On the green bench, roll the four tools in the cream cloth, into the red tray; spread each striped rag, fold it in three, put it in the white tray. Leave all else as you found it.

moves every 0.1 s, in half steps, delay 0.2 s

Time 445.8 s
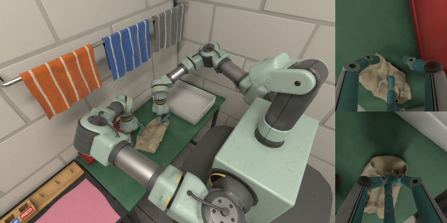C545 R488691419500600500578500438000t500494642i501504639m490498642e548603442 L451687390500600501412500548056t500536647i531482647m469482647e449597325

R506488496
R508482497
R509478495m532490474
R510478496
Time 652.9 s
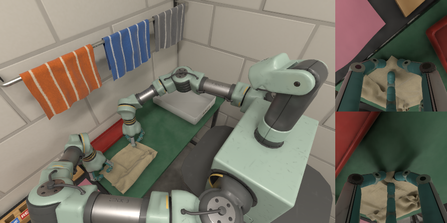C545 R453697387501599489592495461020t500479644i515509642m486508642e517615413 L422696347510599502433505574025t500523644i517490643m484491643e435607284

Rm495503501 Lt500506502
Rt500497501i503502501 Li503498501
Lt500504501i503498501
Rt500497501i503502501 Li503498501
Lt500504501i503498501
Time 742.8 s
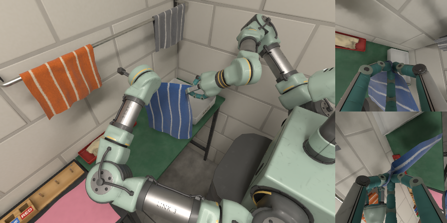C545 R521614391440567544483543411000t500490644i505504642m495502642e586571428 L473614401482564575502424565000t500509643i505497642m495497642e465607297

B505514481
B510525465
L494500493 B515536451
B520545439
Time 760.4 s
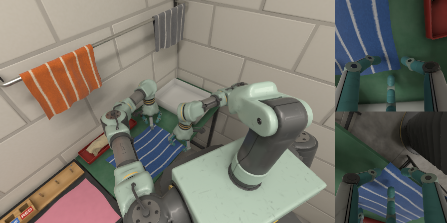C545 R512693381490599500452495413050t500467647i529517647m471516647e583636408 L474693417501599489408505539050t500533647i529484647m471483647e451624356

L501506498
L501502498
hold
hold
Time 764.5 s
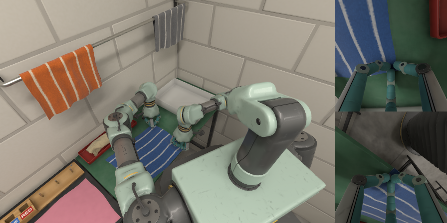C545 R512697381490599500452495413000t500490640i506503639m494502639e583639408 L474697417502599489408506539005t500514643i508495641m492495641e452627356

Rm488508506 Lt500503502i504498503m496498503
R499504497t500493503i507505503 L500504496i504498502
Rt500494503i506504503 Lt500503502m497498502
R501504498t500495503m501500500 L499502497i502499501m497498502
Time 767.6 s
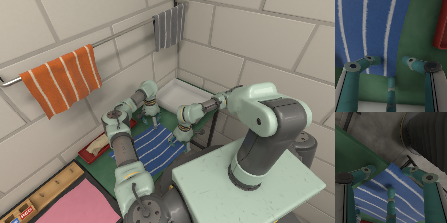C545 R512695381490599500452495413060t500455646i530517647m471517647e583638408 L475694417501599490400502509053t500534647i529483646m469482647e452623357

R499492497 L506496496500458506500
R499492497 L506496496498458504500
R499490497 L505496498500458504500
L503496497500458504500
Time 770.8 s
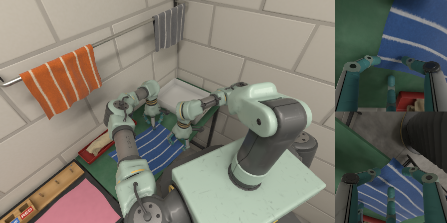C545 R511691382490599500452495413052t500466646i530517647m471517647e582634409 L476694417501599489507489401052t500534647i529483646m470483647e455614359

L510498507500504500500
L517498511500506500500
L519498512
L516500509502504501500
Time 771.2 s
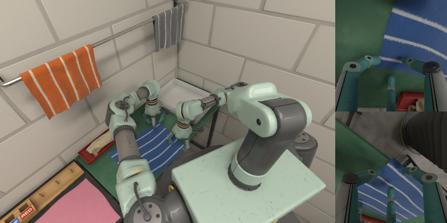C545 R511691382490599500452495413052t500466646i530517647m471517647e582634409 L478694418501599489505489401052t500534647i529483646m470483647e457615360

L507502503502504501500
L503502499
L501504498
hold
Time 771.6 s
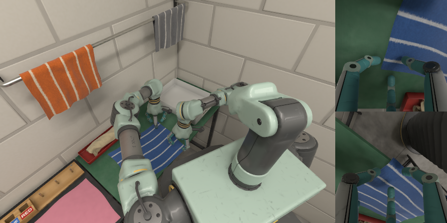C545 R511691382490599500452495413052t500466646i530517647m471517647e582634409 L480695420500599490503490401052t500534647i529483646m470483647e460616361

hold
L500498496
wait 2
Lm501500499
hold
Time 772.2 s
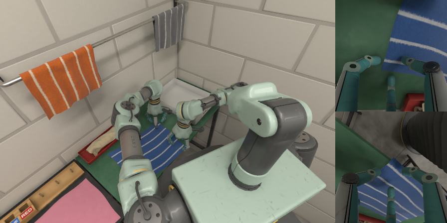C545 R511691382490599500452495413052t500466646i530517647m471517647e582634409 L480696420500599490503490401052t500534647i529483646m471483646e460617361

hold
L500500496
L500502496
L500504496
L500506496
Li501500501m499500501
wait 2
Lt500498499i499501500m501500500
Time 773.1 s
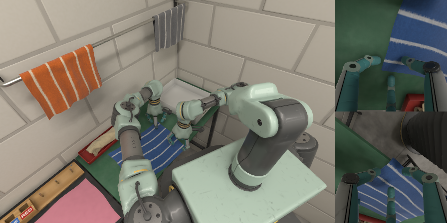C545 R511691382490599500452495413052t500466646i530517647m471517647e582634409 L480696420500600490503490401051t500534647i529483646m471484646e460617361

Lt500494499i494503499m506503499
Lt500488497i487507496m513507496
Lt500482494i478512491m522512491
Lt500482493i478512490m522512490
Lt500508503i509495504m491495504
hold
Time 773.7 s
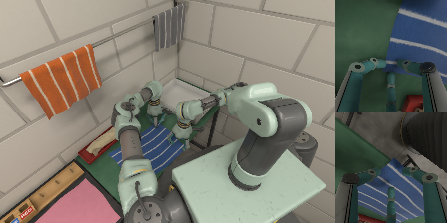C545 R511692382490599500452495413052t500466646i530517647m471517647e582634409 L480697420500599490503490401007t500515640i508495638m491495638e460618361

Lt500516506i519489508m482489508
Lt500506502m489493504
Li508495502m492495502
Lt500498499i506497502m494496502
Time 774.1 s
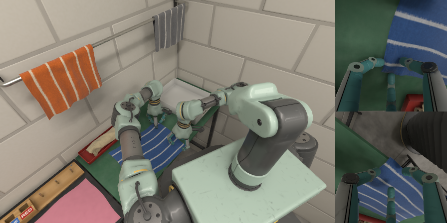C545 R511691382490599500452495413052t500466646i530517647m471517647e582634409 L480696420500599490503490401040t500531647i523486645m477487645e460617361

Lt500498499
Lt500496499i500500501m500499501
Lt500491497i491505497m509505497
Lt500484494i482510492m519510492
Lt500481492i476513488m524513488
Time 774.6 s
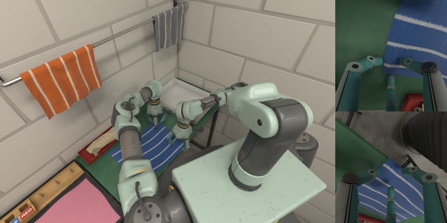C545 R511691382490599500452495413052t500466646i530517647m471517647e582634409 L480696420500600490503490401039t500527646i524486646m476487645e460617361

Lt500506503i505497504m494496504
Li513492507m486492507
Lt500513506i516490508m483489509
Li510494504m490494504
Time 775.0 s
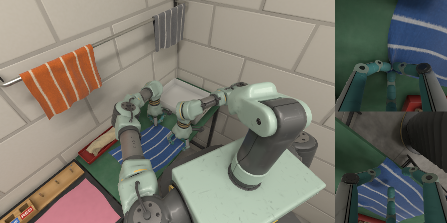C545 R511692382490599500452495413052t500466646i530517647m471517647e582634409 L480697420500599490503490401015t500518643i512493642m488493642e461617361

Li507496503m493496503
Lt500497499i500500501m500500501
Lt500493498i494503498m506503498
Lt500489496i489506495m511506495
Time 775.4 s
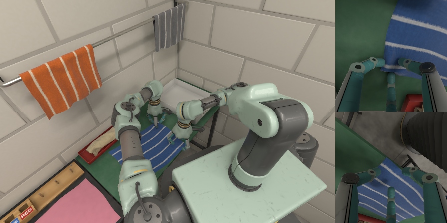C545 R511691382490599500452495413052t500466646i530517647m471517647e582634409 L480696420500600490503490401033t500526647i521488646m479488646e460617361

Lt500490496i487507494m513507494
Lt500504502i505497503m495497503
Li509495505
Lm490494505
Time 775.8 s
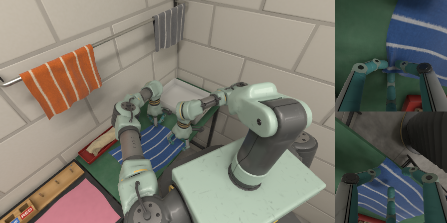C545 R511692382490599500452495413052t500466646i530517647m471517647e582634409 L480697420500599490503490401011t500516643i511494641m489494641e461618361

Lt500503501i508495503m492495503
Lm493496502
Li506496502m493496502
Li506496503
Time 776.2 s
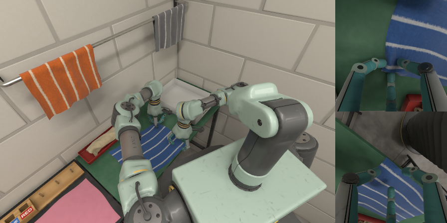C545 R511691382490599500452495413052t500466646i530517647m471517647e582634409 L480696420500599490503490401027t500524647i518490645m482490645e460617361

L500502496i506496503m494496503
Lt500499500i503498502m498498502
Lt500493498i494503498m506503498
Lt500485494i484509492m516509492
Lt500481491i477513487m523513487
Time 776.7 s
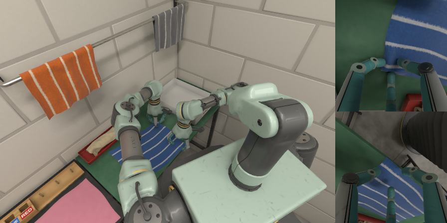C545 R511691382490599500452495413052t500466646i530517647m471517647e582634409 L480696420500600490503490401025t500520646i518490645m482489645e460617361

Lt500486493i483510490m517510490
Lt500498500i497502500m503502500
Lt500501502i501499502m499499502
Lt500500501i500500501m500500501
Lt500495498i493503497m507503497
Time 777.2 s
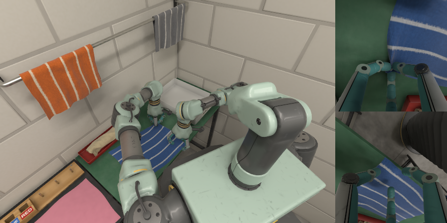C545 R511691382490599500452495413052t500466646i530517647m471517647e582634409 L480697420500599490503490401004t500512643i508496642m491496642e460617361

L499498497t500494498
Lt500492497i490505495m510505495
hold
L500498496t500492496
Lt500490495i488506493m512506493
Lt500489495i487507493m513507493
L500498496t500481488i477513482m522513483
Lt500475483i471516474m528516475
Lt500475482i471516473m529516474
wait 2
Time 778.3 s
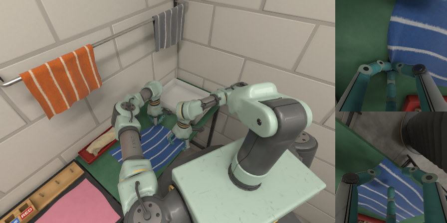C545 R511691382490599500452495413052t500466646i530517647m471517647e582634409 L480697420500599490503490401001t500509644i507497642m493496642e460618361

hold
L502498496i471516474
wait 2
L499496497
L496494500
L493490501
L488490503
L485490505
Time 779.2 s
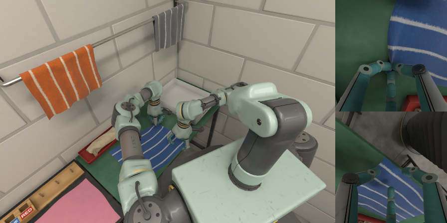C545 R511691382490599500452495413052t500466646i530517647m471517647e582634409 L479697420500599490503490401001t500509643i507497642m493496642e461618361

L482494506
L482496506
L482498506
L483496504
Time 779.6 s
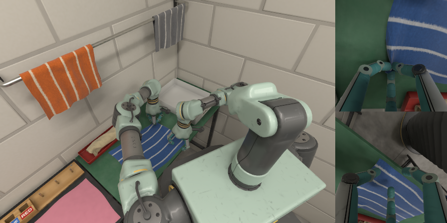C545 R511691382490599500452495413052t500466646i530517647m471517647e582634409 L477696422500599490503490401001t500509643i507497642m493496642e462618361

L487496501
hold
hold
hold
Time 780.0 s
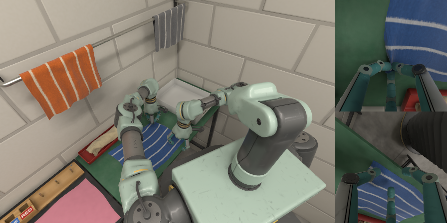C545 R511691382490599500452495413052t500466646i530517647m471517647e582634409 L474696423500599490503490401001t500509643i507497642m493496642e462619361

R501498507500498500500
R501498518500496500500
R502500531502492501500
R502500538502490501500
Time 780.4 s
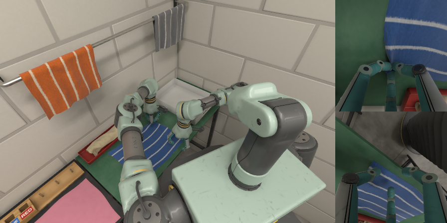C545 R511691383490599500452495412052t500466646i530517647m471517647e582634409 L474696423500599490503490401001t500509643i507497642m493496642e462619361

R502502538502486501500
R501502533503486499500
R501506522503488499500
R500510511502490501500
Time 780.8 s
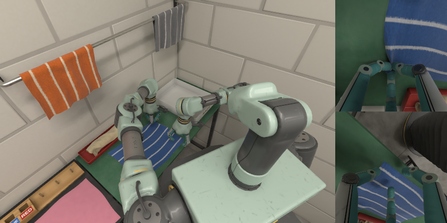C545 R512692390489599500459496409052t500466646i530517647m471517647e585635409 L474696423500599490503490401001t500509643i507497642m493496642e462619361

R499516502
R500516500
R501512498
hold
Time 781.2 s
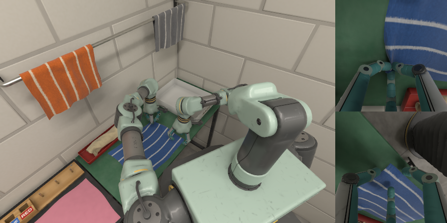C545 R512695392489599500463496407052t500466646i530517647m471517647e586638408 L474696423500599490503490401001t500509643i507497642m493496642e462619361

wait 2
Ri499500500
R499498497
R499502497
R499504497
R499504497
hold
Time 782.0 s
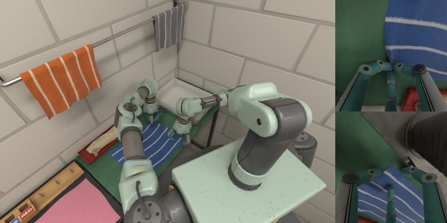C545 R512696392489599500463496407052t500466646i529517646m471517647e586638408 L474696423500599490503490401001t500509643i507497642m493496642e462619361

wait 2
Rt500502500i498499500m503499500
Rt500506499i493496499m508496498
Rt500512497i486492496m515492495
Rt500518494i478487491m522487490
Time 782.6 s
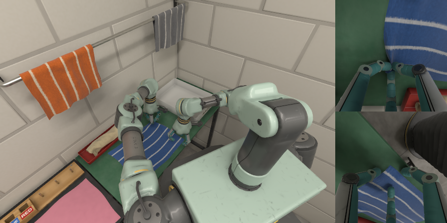C545 R512696392489599500463496407048t500468646i528516646m473516646e586639408 L474696423500599490503490401001t500509643i507497642m493496642e463620361

R499500497t500498501i503502502m496502502
Rt500492503 L500496496
hold
Ri507504503m494503502
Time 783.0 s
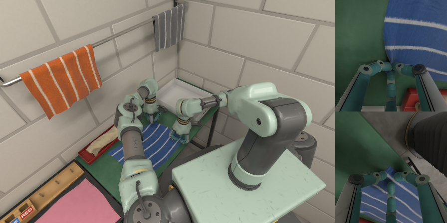C545 R511697392489599500463496407030t500476645i519511644m480512645e586639408 L474696423500599490503490401001t500509643i507497642m493496642e463619361

Rt500498501i506503502
Rt500502500i500500501m503498499
Rt500506498i495497498m508495497
Rt500511496i488493495m515492494
Rt500517493i481489491m521488490
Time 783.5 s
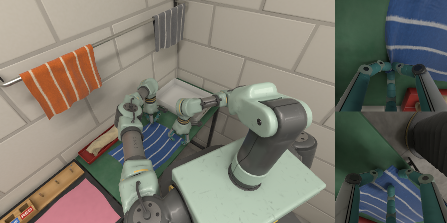C545 R512696392489599500463496407033t500474646i520512645m479512645e586639408 L474696423500599490503490401001t500509643i507497642m493496642e463620361

Rt500512496i487492494m514492494
Rt500493504i510505505m490506505
hold
hold
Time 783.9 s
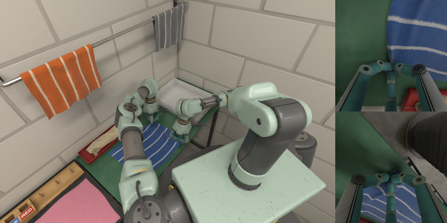C545 R511697392489599500463496407006t500485642i508505640m492504640e586639408 L474696423500599490503490401001t500509643i507497642m493496642e463619361

Rt500494502i507504503
Rt500495501i505503502
Ri506503502
Rt500496501i506504502
Ri507504502
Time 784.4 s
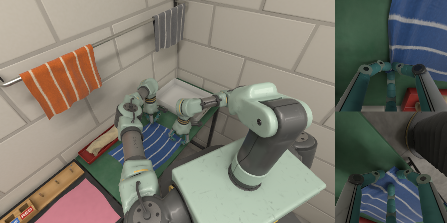C545 R511696392489599500463496407035t500474646i520512646m478513646e586639408 L474696423500599490503490401001t500509643i507497642m493496642e463619361

hold
Ri507504502
hold
Ri507503503
Ri507503503
Rt500499501i508503503
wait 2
Rt500503499i499499500m503498499
Rt500509497i492495497m509494497
R500504494t500514494i486491493m515491493
Rt500518492i480488489m521488489
